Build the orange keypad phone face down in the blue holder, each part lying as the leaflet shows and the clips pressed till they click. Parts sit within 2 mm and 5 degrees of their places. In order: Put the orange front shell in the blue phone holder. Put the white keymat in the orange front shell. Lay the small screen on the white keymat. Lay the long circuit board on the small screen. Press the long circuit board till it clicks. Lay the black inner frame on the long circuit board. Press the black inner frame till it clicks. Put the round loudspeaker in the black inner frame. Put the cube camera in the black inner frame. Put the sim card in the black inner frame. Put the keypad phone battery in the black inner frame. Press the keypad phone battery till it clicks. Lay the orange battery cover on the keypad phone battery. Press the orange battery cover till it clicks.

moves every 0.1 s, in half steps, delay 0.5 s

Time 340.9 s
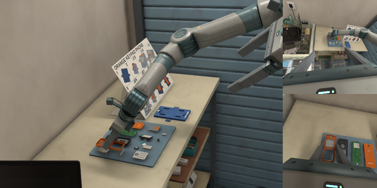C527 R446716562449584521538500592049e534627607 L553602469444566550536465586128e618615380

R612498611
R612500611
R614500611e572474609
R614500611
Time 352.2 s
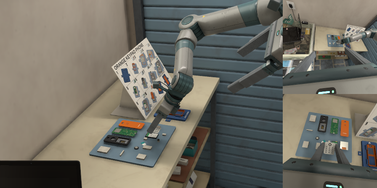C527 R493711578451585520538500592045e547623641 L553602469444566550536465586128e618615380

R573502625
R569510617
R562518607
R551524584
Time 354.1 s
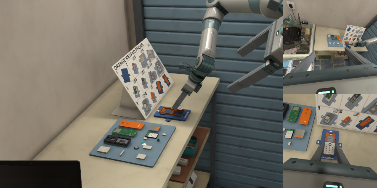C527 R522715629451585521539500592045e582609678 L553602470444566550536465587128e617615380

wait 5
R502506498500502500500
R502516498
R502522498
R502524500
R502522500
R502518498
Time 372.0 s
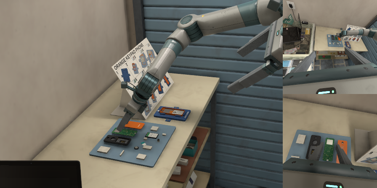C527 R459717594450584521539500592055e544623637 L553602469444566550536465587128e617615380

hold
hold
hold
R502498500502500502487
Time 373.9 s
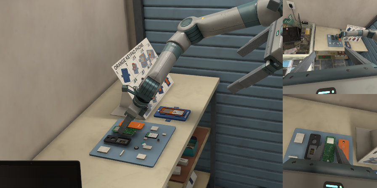C527 R459719594450584521539500592045e544625636 L552602469444566550536465587128e618615380

R627498569
R619498581
R612500591
R604500598500502500500
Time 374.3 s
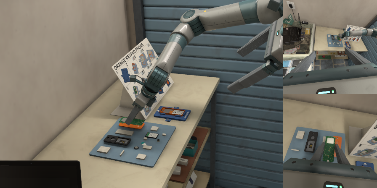C527 R470711597449584521538500592045e549619647 L553602469444566550536465586128e618615380

R600504602
R594510598
R589518586
R573522565
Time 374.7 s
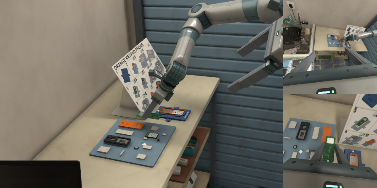C527 R489710607449584521538500592045e560616660 L553602470444566550536465587128e618615380

R554520544
R533514525
hold
hold
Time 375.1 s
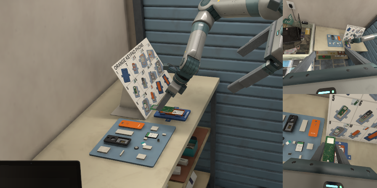C527 R505711622449584522539500592045e574611672 L553602470444566550536465587128e618615380

hold
hold
hold
hold
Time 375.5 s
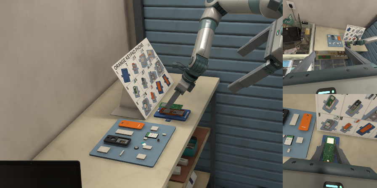C527 R514715631449584522539500592045e581609678 L553602470444566550536465587128e618615380

hold
hold
R502498498
hold
hold
R502498498
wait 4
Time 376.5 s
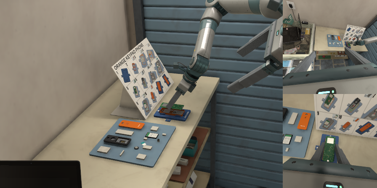C527 R515715632450584522539500592045e581609678 L553602470444566550536465587128e618615380

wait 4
R502506498
R502516498
R502522498
R502524498
R504522498
R504518498
R502512500
hold
hold
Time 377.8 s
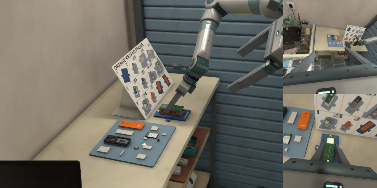C527 R515717631450584522539500592045e581610677 L553602470444566550536465587128e618615380

hold
hold
R502498498500500500510
R502498498500500500509
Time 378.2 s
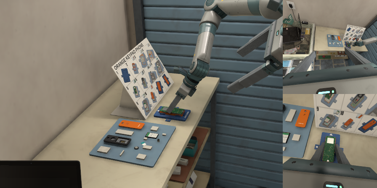C527 R515721631450584522539500592045e580612676 L552602470444566550536465587128e618615380

hold
hold
hold
hold
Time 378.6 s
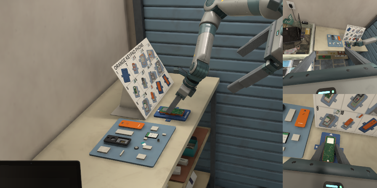C527 R515721631450584522539500592045e580612676 L553602470444566550536465587128e618615380

R504496500500500500460
R504494500500500500460
R502494500500500500488
R502496500
R502504500e488498494
R502512500e486502491
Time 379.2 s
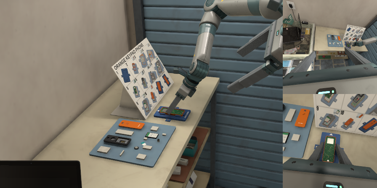C527 R515721631450584522539500592054e579612676 L553602470444566550536465587128e618615380

R502516498e486508489
R502518498
R502518498
hold
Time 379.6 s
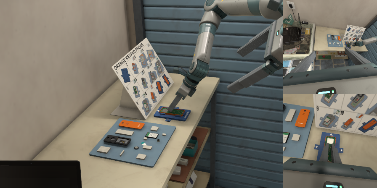C527 R515721631450584522539500592012e580612676 L553602470444566550536465587128e618615380

hold
hold
hold
R502500498
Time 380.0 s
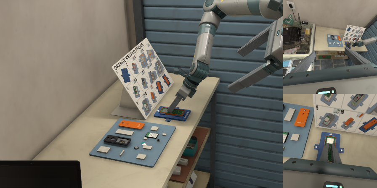C527 R515722632449583522539500592012e578612675 L553602469444566550536465587128e617615380

R502484498
R502454498
R498422496
R485410483
R465420465500500500540
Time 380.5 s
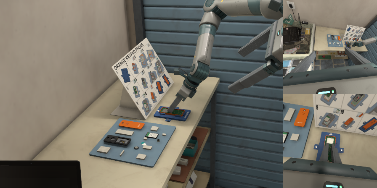C527 R515722632449583522539499592012e578612675 L553602469444566550536465587128e618615380

R436448441500500500540
R415474423500500500532
R401494412
R396500408e405536420
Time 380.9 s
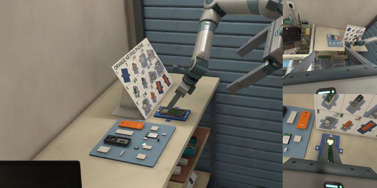C527 R514716631450584522539500592012e580610677 L552602470444567550536465587128e617615380

R396502408
R396500406500498502500
R396500406
R396500406
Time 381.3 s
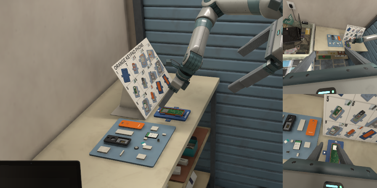C527 R505708623450584521539500592059e576609674 L553602470444566550536465587128e618615380

R396502406
R396502406500498500500
R396504406e428520387
R398506406e433518383
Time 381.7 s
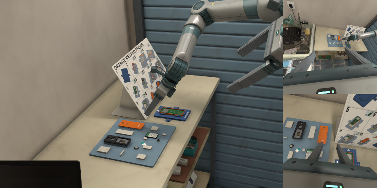C527 R488709609450584521539500592059e562614662 L552602470444566550536465587128e617615380

R403514412
R413522420
R432526439
R452524456
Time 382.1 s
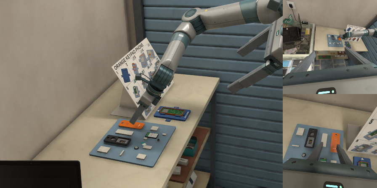C527 R472710595450584521538500592059e550619648 L552602469444566550536465587128e617615380

R473516475
hold
hold
hold
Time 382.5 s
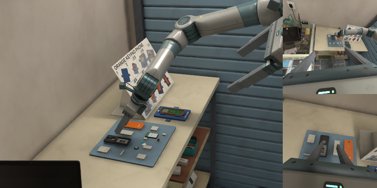C527 R456713581450584521538499592059e540622630 L552602469444566550536465587128e617615380

hold
hold
hold
hold
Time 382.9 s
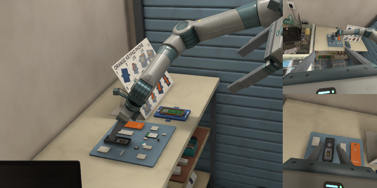C527 R451715577450584521538500593059e538625622 L553602469444566550536465587128e617615380

R504498502
hold
hold
hold
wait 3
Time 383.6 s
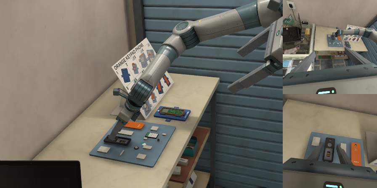C527 R451716577450584521538500593059e538625622 L553602469444566550536465587128e617615380

hold
R502506500
R502516500
R502524500
R502524500
R502522500
R502520500
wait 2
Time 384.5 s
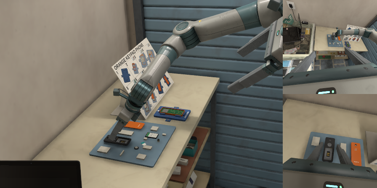C527 R451716577450584521538500593059e538625621 L553602469444566550536465587128e617615380

hold
hold
R502498500500502500487
hold
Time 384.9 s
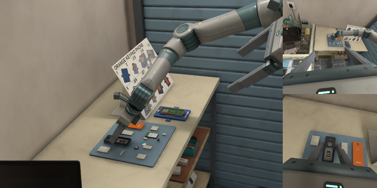C527 R451720577450584521538500593059e538628620 L553602469444566550536465587128e617615380

hold
hold
R502498500500500500494
hold
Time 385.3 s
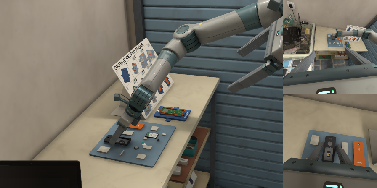C527 R451722577450584521538500593059e538628620 L553602469444566550536465587128e617615380

hold
R504484500
R506466502
R516442511
R533428521
R562438545
R588460564e534470593
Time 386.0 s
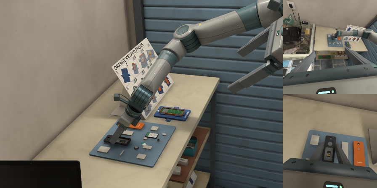C527 R451722577450584521539500592049e538628619 L553602469444566550536465587128e617615380

R609482578500500500500e548476606
R617494585e556480606
R621498587e562482605
R621500587
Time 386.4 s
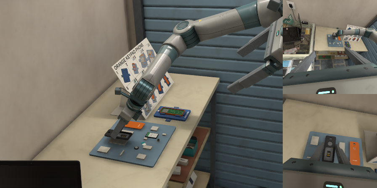C527 R454714578450584521538500592049e538625624 L552602469444566550536465586128e617615380

R621500589
R618500591
R616500595
R612498599
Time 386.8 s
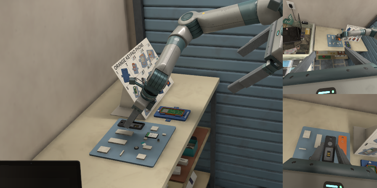C527 R469710590449584521538500592049e545620640 L553602470444566550536465586128e618615380

R606500604
R598502606500502500500
R592510602
R584520593
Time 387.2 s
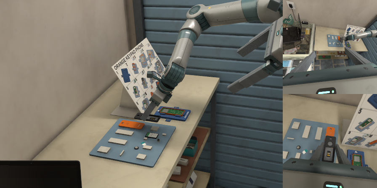C527 R487710603449584521538500592049e556618655 L553602470444566550536465586128e618615380

R569524573
R552524550
R533516529
hold
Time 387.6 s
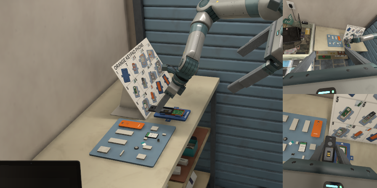C527 R503711619449584521539500592049e570613669 L553602470444566550536465587128e618615380

hold
hold
hold
hold
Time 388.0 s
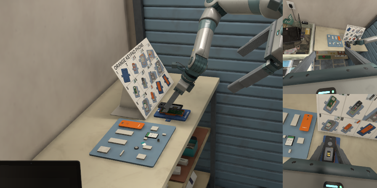C527 R513714631449584521539500592049e580609677 L553602470444566550536465587128e618615380

hold
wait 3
R500498498
hold
hold
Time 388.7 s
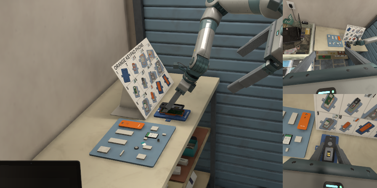C527 R515715632450584521539500592049e581609678 L552602470444566550536465587128e617615380

R502496498
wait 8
R502508498
R504516498
R504524498
R504524498
R502522498
R502518500
R502512500
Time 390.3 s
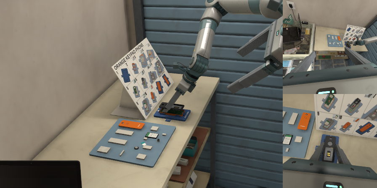C527 R515715632450584521539500592049e581609678 L553602470444566550536465587128e617615380

hold
hold
hold
R502500500500500500510
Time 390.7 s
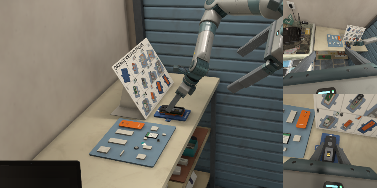C527 R515719631450584521539500592049e580611677 L552602470444566550536465587128e617615380

R502500500500500500509
hold
hold
R504494498
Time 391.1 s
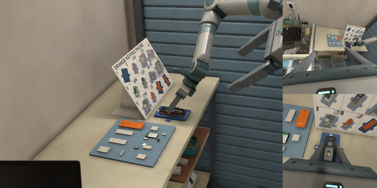C527 R515721632449584521539500592049e580612676 L553602470444566550536465587128e617615380

R504488498
R502484498
R502480500
R502482500
hold
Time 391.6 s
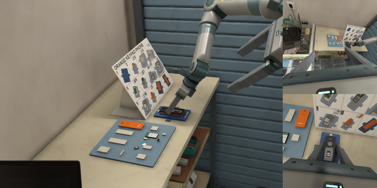C527 R515721632450584521539500592058e580612676 L552602470444566550536465587128e617615380

hold
hold
hold
R496498500500500500460
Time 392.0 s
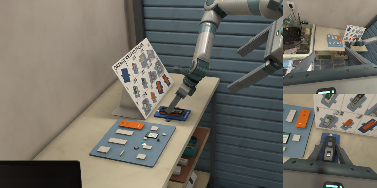C527 R515720631450584521539500592058e580611677 L553602470444566550536465587128e617615380

R492498502500500500460
R492498502500500500462
hold
R500504502
R502508500
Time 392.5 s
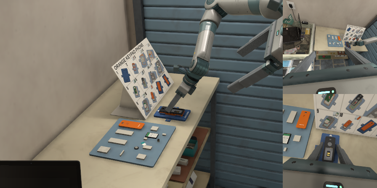C527 R515718632450584521539500592058e581610677 L553602470444566550536465587128e617615380

R502514500
R502516500e486508489
R502518500
R504522500
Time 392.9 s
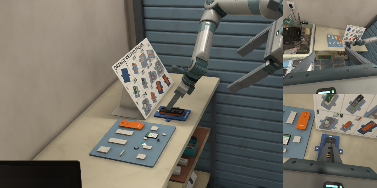C527 R513718632450584521539500592014e580611677 L552602470444566550536465587128e617615380

hold
R502520500
hold
hold
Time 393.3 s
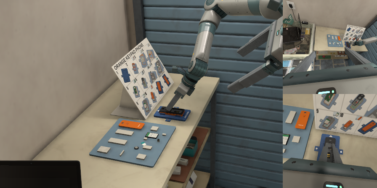C527 R513720632449583522539500592014e580611676 L553602470444566550536465587128e617615380

hold
R502504500
R502486500
R502454500
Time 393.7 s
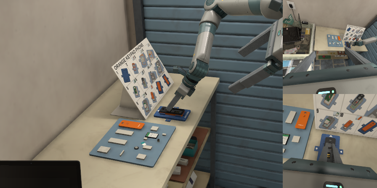C527 R513720632448583522539500592014e579611676 L553602469444566550536465586128e617615380

R498422492
R483416463
R465436429500500500515
R444466398
R431486381502500502500
R425498373e396546410
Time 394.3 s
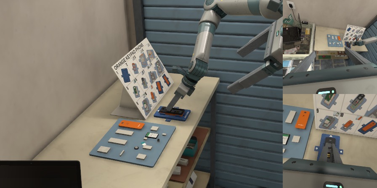C527 R513719632450584522539500592014e579611676 L552602470444567550536465587128e617615380

R425502371
R427502369
R429502369502500502500
R429502367
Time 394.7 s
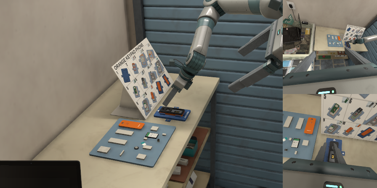C527 R509708624450584521539500592029e577609675 L553602470444566550536465587128e617615380

R427502367500500504500
R425504369500500504500
R427510371
R433522381e441532376
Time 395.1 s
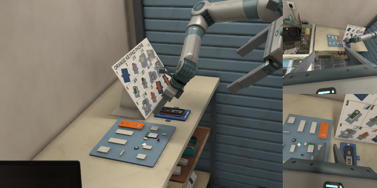C527 R498709607449583522539500592029e561616661 L552602470444567550536465587128e617615380

R442534394e453534382
R455540416e466530403
R470536441
R483524467
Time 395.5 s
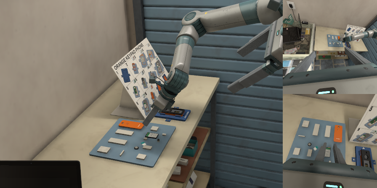C527 R485710585448583522539500592029e548622643 L552602469444566550536465587128e617615380

hold
R498504496
hold
R502500500
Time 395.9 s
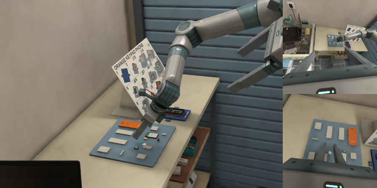C527 R475714567448582523540500592029e540627626 L552602469444566550536465587128e617615380

hold
hold
hold
hold
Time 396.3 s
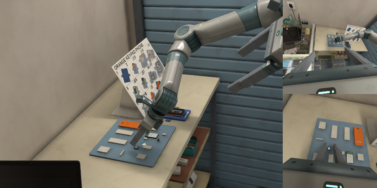C527 R473718563448582523540500592029e539629621 L553602469444566550536465587128e617615380

R504498502
hold
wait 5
R500508502
R498516502
